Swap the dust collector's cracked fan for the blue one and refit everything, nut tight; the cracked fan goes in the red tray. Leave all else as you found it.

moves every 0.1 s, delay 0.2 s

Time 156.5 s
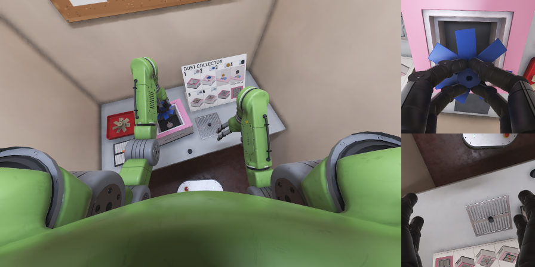C566 R537650318500600500400500495126t518426647i518574647m482574647r482426647e546615247 L444654358500600500409500459000t520507644i518492645m482492644r482512645e446618285

hold
hold
L501508498
L501518498e500509497
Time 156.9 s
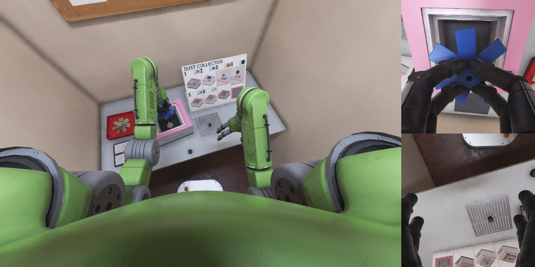C566 R537650318500600500400500495126t518426647i518574647m482574647r482426647e547615246 L444654357500600500409500459000t520507644i518492645m482492644r482512645e446618284

L501525498500499500500
L501525498
L501521498
L500515498
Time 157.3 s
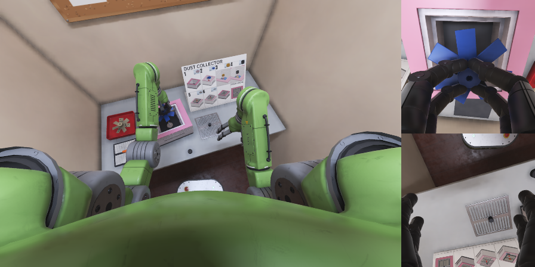C566 R537650318500600500400500495126t518426647i518574647m482574647r482426647e547615246 L445662357500600500409500459000t520507644i518492645m482492644r482512645e447623283

L500508498
hold
hold
hold
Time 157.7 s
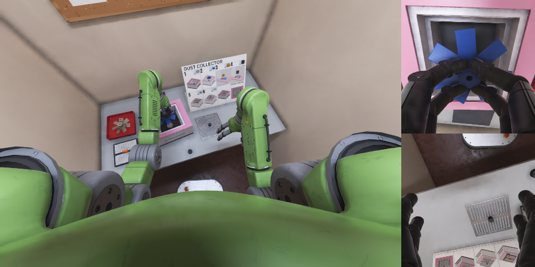C566 R537650318500600500400500495126t518426647i518574647m482574647r482426647e547615246 L445668357500600500409500459000t520507644i518492645m482492644r482512645e447626282

L500508500
L501517501
L501524500
L501526500
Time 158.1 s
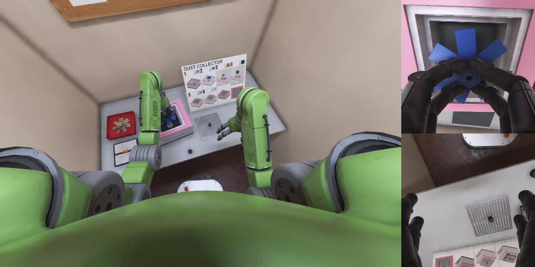C566 R537650318500600500400500495126t518426647i518574647m482574647r482426647e547615246 L445671357500600500409500459000t520507644i518492645m482492644r482512645e447627282

L500525499
L500521499
L500516499
L500512499
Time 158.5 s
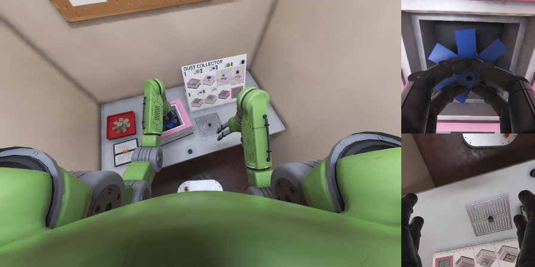C566 R537650318500600500400500495126t518426647i518574647m482574647r482426647e547615246 L445682357500600500409500459000t520507644i518492645m482492644r482512645e447631281

L500506499
hold
hold
hold
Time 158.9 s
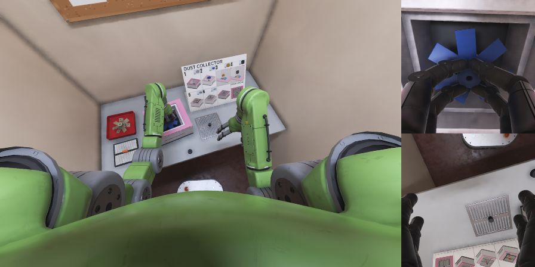C566 R537650318500600500400500495126t518426647i518574647m482574647r482426647e546615246 L445685357500600500409500459000t520507644i518492645m482492644r482512645e447632281

hold
hold
L499499499
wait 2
L499507499
L499515499
L499520499
L499519499
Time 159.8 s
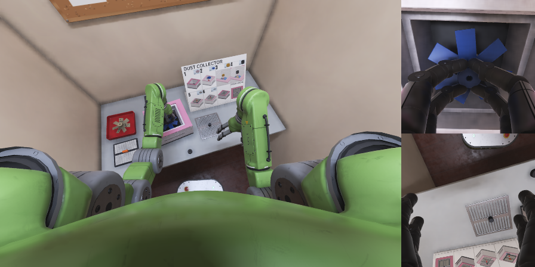C566 R537650318500600500400500495126t518426647i518574647m482574647r482426647e546615246 L445687357500600500409500459000t520507644i518492645m482492644r482512645e446633281

L499516498
L499511499
L499506499
hold
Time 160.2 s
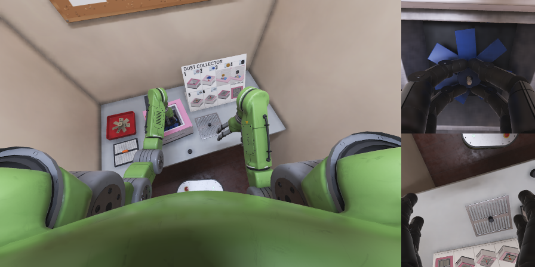C566 R537650318500600500400500495126t518426647i518574647m482574647r482426647e546615246 L445694357500600500409500459000t520507644i518492645m482492644r482512645e446634280

hold
hold
Lt499490495i500519489m500518490r500478489
Lt499500499i500506496m500506496r500491496
Lt499512502i500491501m500491501r500506501
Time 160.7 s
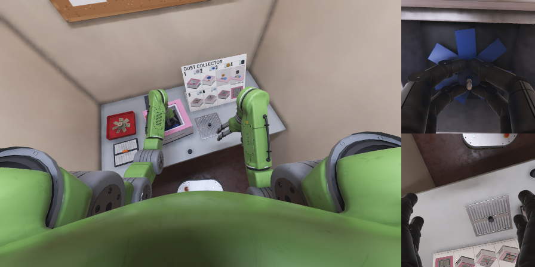C566 R537650318500600500400500495126t518426647i518574647m482574647r482426647e546615246 L445695357500600500409500459000t520507644i518492645m482492644r482512645e446634280

Lt499516503i500486502m500486502r500511502
Lt499516503i500484503m500485503r500513502
Lt499509501i500488502m500488502
Lt499502500m500491501r500503500
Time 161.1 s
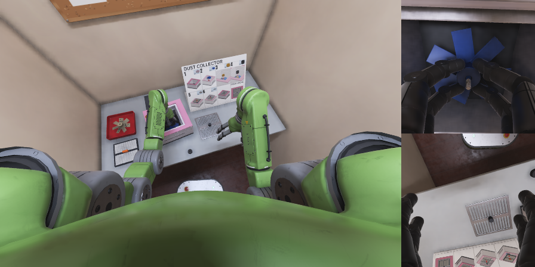C566 R537650318500600500400500495126t518426647i518574647m482574647r482426647e547615246 L445695357500600500409500459020t519519646i518483645m482483645r482518646e447634280

Lm500494501
Li500502500m500499500r500498500
L500498499t500493498i500512497m500511497r500490497
L500493499t500488496i500521493m500521494r500482494
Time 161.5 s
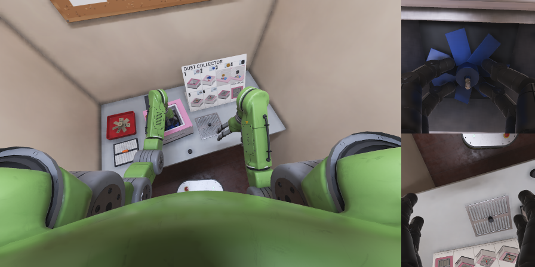C566 R537650318500600500400500495126t518426647i518574647m482574647r482426647e546615247 L445695357500600500409500459034t519524647i518474647m482473647r482524646e447634280

L500487499t500501500i500499500m500502500r500502500
L500479499t500505502i500493502
L500471499
L500464499
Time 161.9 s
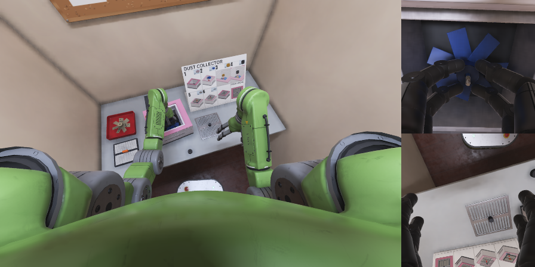C566 R537650318500600500400500495126t518426647i518574647m482574647r482426647e547615246 L445692357500600500409500459017t519518645i518485644m482485644r482515644e447634280

L500459500
L498459500499504500500
L493463500499510500500
L487469501499520500500
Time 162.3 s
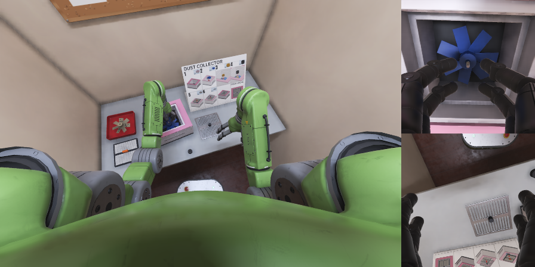C566 R537650318500600500400500495126t518426647i518574647m482574647r482426647e547615246 L445677357500600501409500459029t519523647i518478646m482478646r482523646e446629282

L481477502499531500500
L477484502499539500500
L477488502500543500500
L477490502500544500500
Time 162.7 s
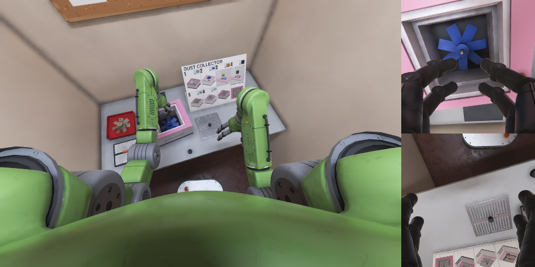C566 R537650318500600500400500495126t518426647i518574647m482574647r482426647e546615246 L439665358500600500400500492029t519523647i518478646m482478646r482523646e444622284

L478491502500545500500
L478491502500544500500
L477490503501544500500
L477491502501541501500
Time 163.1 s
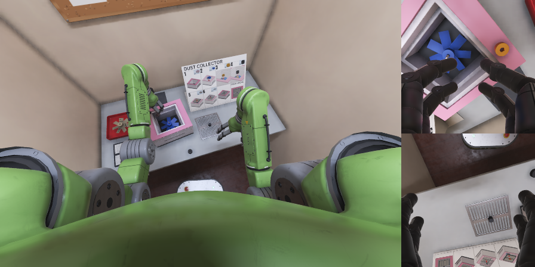C566 R537650318500600500400500495126t518426647i518574647m482574647r482426647e547615246 L429662359501600500415501552029t519523647i518478646m482478646r482523646e441617286

L479492502500535501500
Re500501501 L485493501500524500500e494487503
L493496500500512500500
hold
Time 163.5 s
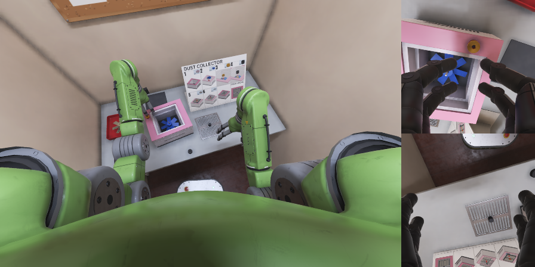C566 R537650318500600500400500495126t518426647i518574647m482574647r482426647e547615246 L420658361500600500454500589029t519523647i518478646m482478646r482523646e437611288

hold
hold
hold
hold
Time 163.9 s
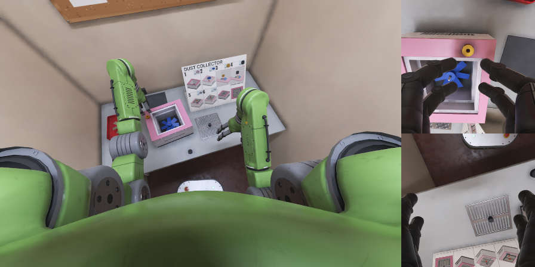C566 R537651318500600500400500495126t518426647i518574647m482574647r482426647e547616246 L419659361500600500459501591029t519523647i518478646m482478646r482523646e437611287

L501499499
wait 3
L501509499t500503500i500496500m500496500r500503500
L501518499
L500525498
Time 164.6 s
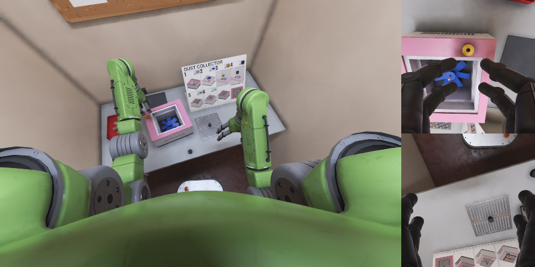C566 R537651318500600500400500495126t518426647i518574647m482574647r482426647e547616246 L420660361500600500459500591030t519523647i518477646m482477646r482523646e437612287

L500526499
L500526499
L500522499
L500516499
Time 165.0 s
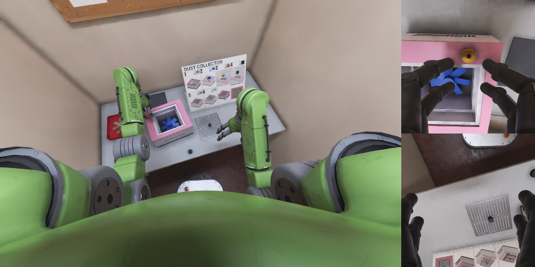C566 R537651318500600500400500495126t518426647i518574647m482574647r482426647e547616246 L420671361500600499459501591036t519526647i518474646m482474646r482526646e438617287

L500511499
L501506499
hold
hold
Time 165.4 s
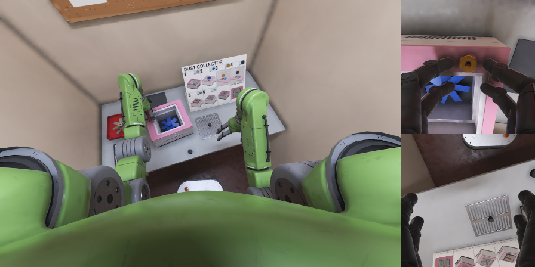C566 R537651318500600500400500495126t518426647i518574647m482574647r482426647e547616246 L420676361500600499459501591036t519526647i518474646m482474646r482526646e438619286

hold
Lt500494500i500505500m500505500r500495500
Lt500489500i500511500m500510500r500490500
Lt500489500i500512500m500511500r500489500
Lt500495500i500505500m500506500r500496500
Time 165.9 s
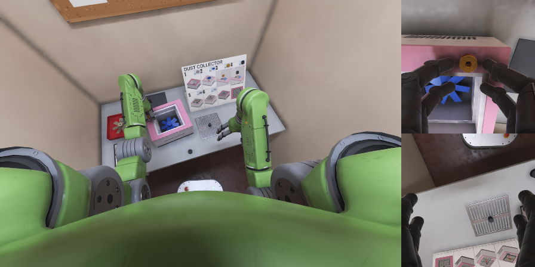C566 R537651318500600500400500495126t518426647i518574647m482574647r482426647e547616246 L420676361500600500459500591027t519521647i518478646m482478646r482522646e438620286

Lt500500499i500500499m500504500r500496500
Lt500495498i500506498m500503499r500497499
Lt500489496i500514495m500510496r500489496
Lt500484495i500521493m500516493r500483493
